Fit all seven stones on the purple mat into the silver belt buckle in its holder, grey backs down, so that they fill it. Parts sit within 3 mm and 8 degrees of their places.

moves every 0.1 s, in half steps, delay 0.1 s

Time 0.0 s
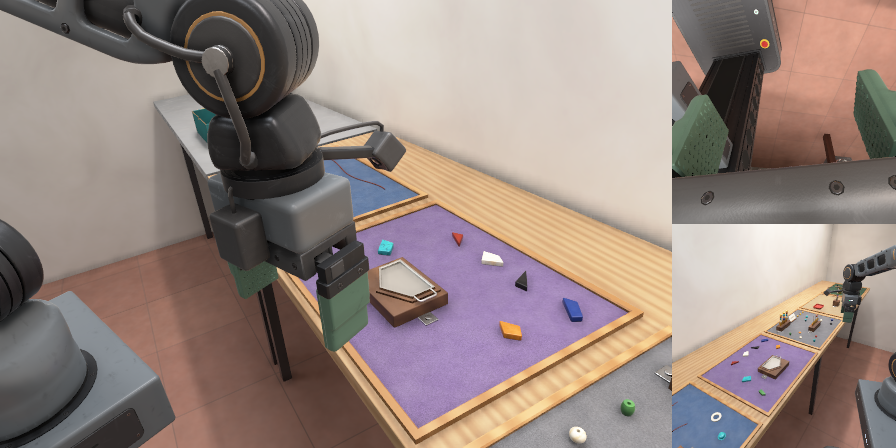C528 R484557327501600499573499432094e406480348

hold
B504500497
B516500488
B531499475
B545499464
B554498458
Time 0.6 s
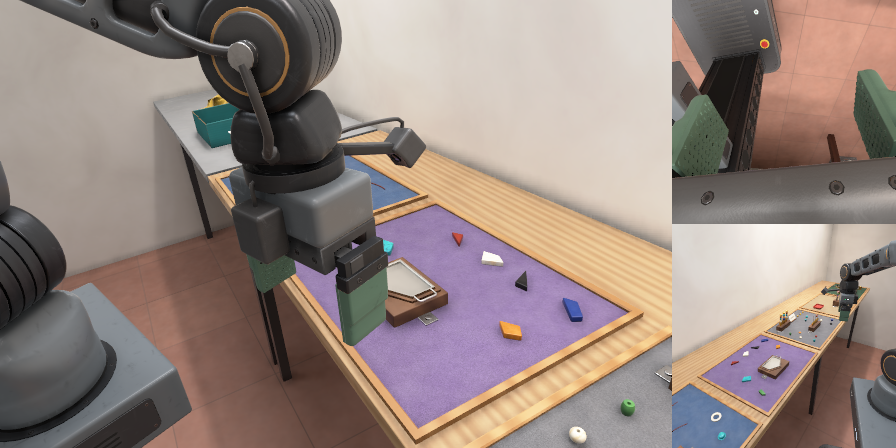C528 R493557330501600499568499427094e414480354

R502500499 B559498455
B558497454
B553498460
B544498467
B530499479
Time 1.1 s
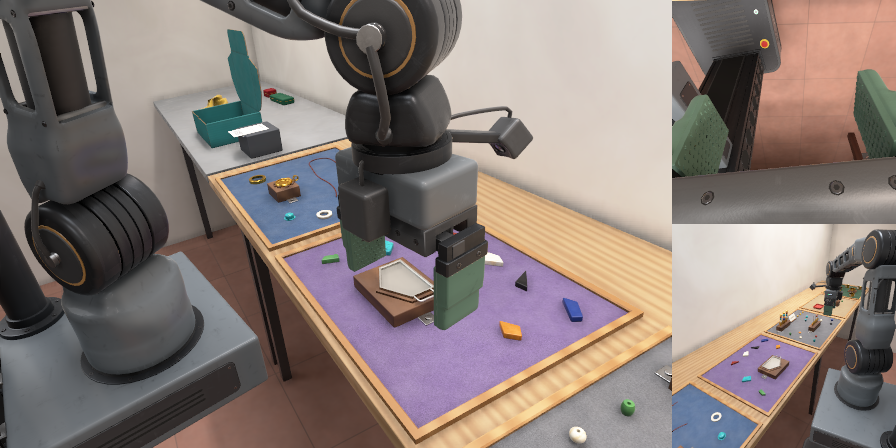C528 R510557332501600499557499418094e437480369

B514500490
R495498499
hold
hold
hold
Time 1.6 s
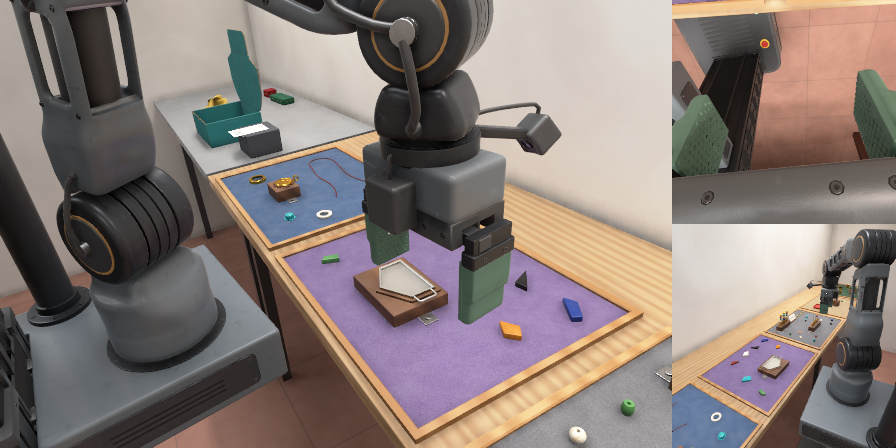C528 R511557333501600499555499417094e440480370

R503506510500504500500
R504514523500510500500
R510518548500522500500
R517518571500532500500
R523518593500542500500
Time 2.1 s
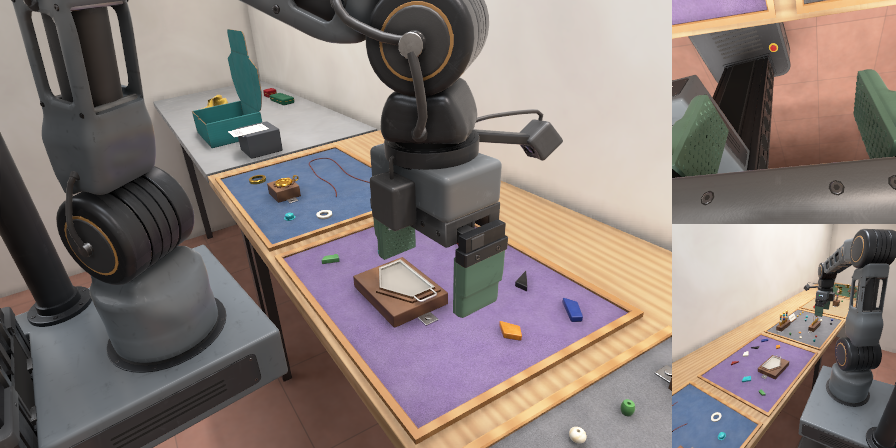C528 R514560342501600499543499410094e440480372

R526518606500546500500
R526518610500550500500
R526518613501550502500
R526518613501550502500
R528516614500550500500
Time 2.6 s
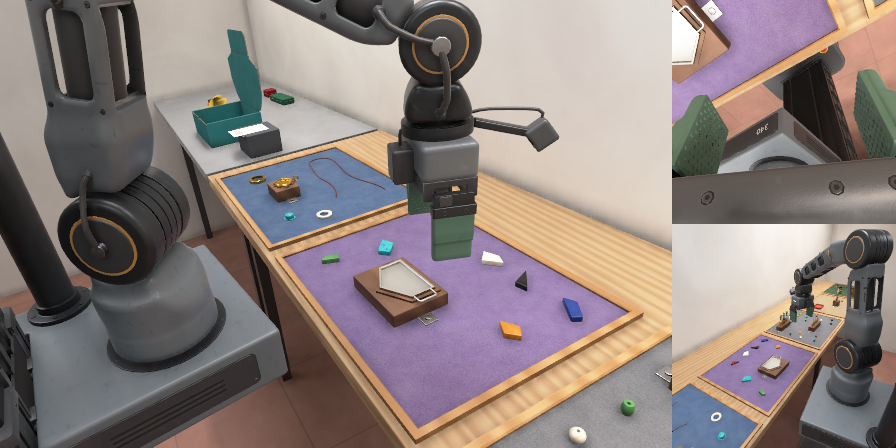C528 R520565370500600499500499400094e443480375

R529516615500552500500
R529516615502552499500
R528516614502550499500
R528516614500550500500
R528518614500550500500
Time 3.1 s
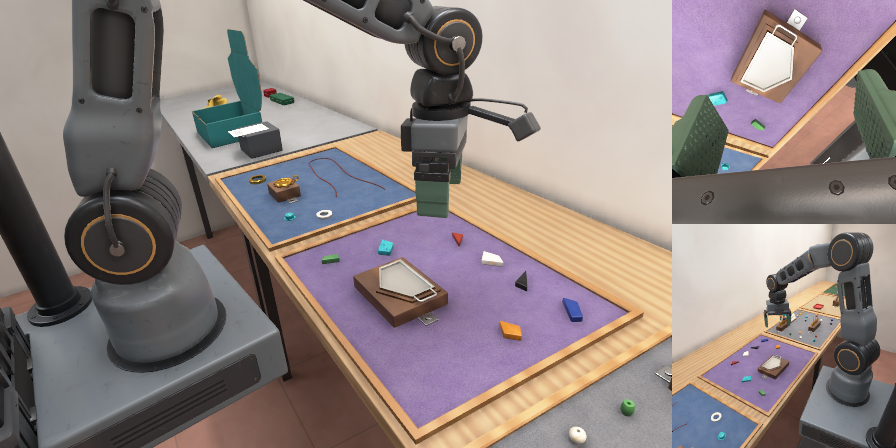C528 R527569400500600499456499410094e453483382

R528518614502550499500
R527516612502550499500
R528516614500550500500
R531518614500550500500
R529520615502552499500
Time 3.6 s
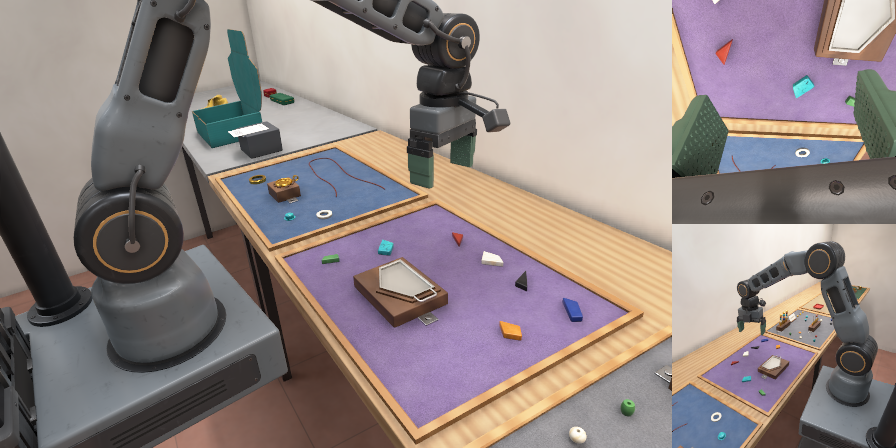C528 R534574430499600499421499439094e465490395

R530520613501550497500
R529520611501550497500
R526520601500546500500
R522520587500538500500
R519520568502530499500
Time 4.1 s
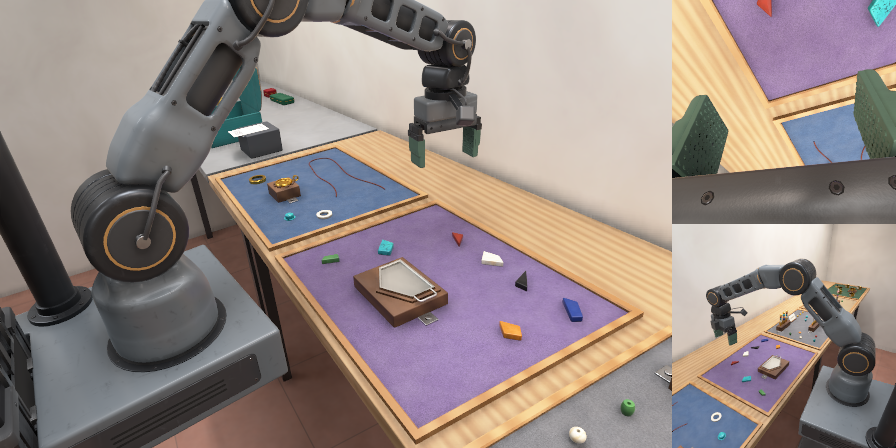C528 R541579458499600499403499477094e475504411

R514520550502522499500
R509516530502514499500
R506514518
R504510507500502500500
R501506502500502500500
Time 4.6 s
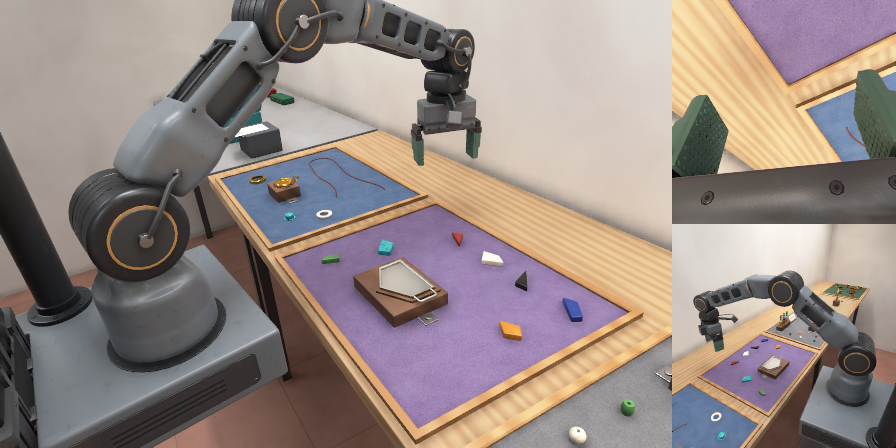C528 R543583466500600500401500489094e478511416

hold
hold
R502512492500500500460
R503530482500500500460
R506552464500500500460
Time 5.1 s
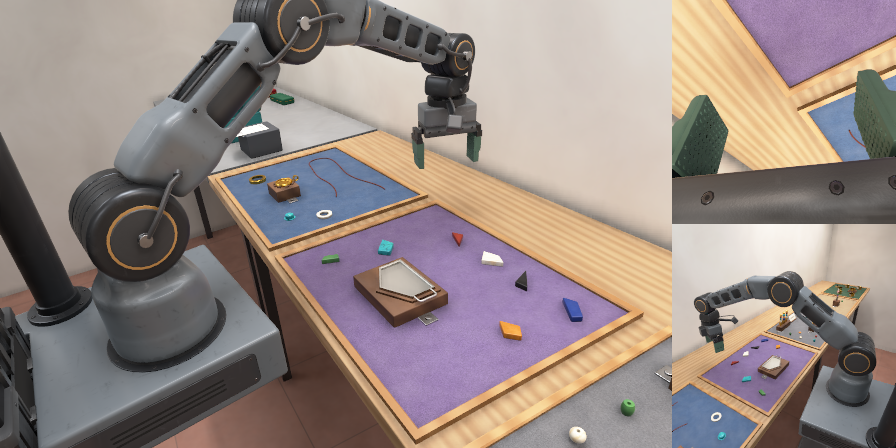C528 R543587464500600500401500489090e479511415

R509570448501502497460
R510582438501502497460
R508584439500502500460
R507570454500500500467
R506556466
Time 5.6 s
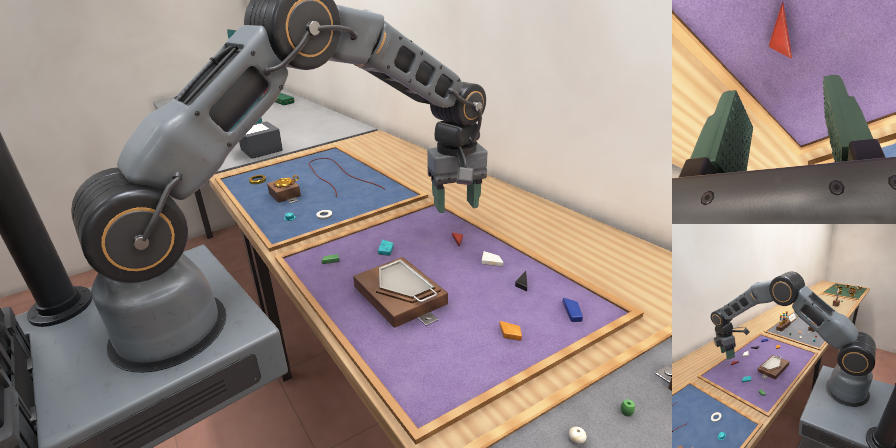C528 R545606450501600500400501491045e483513411

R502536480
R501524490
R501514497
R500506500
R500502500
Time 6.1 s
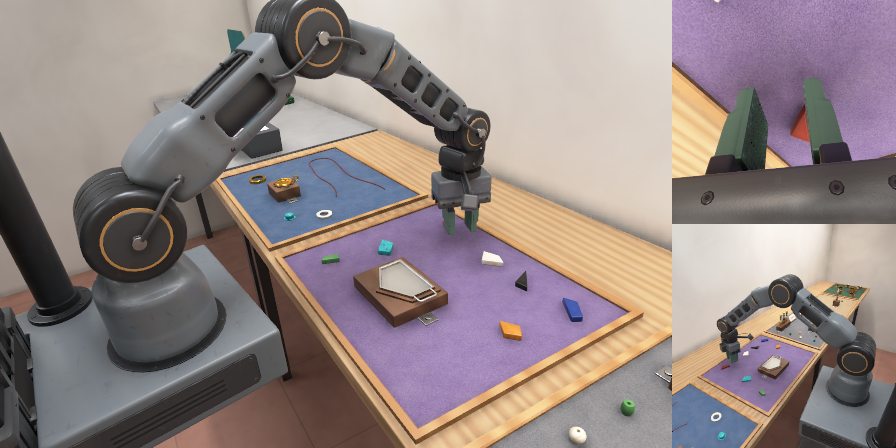C528 R546612447501600500400501490030e485515411

hold
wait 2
R498494515
R493490532500502500500
R491492547
R491498555
